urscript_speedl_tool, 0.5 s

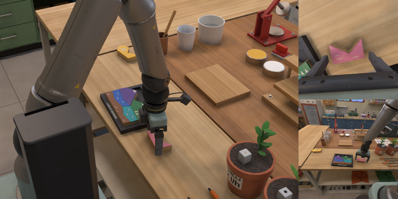R 17 861 931, -1 100 0, 20 0 -98, 102. Base. Camera 889, 0 61 79, 100 0 0

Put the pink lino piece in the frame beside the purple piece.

speedl(in_tool([0.000, 0.000, 0.000, 0.00, 0.01, 0.00]), a=5)
rq_move(123)
set_base([0.000, 0.000, 0.000])
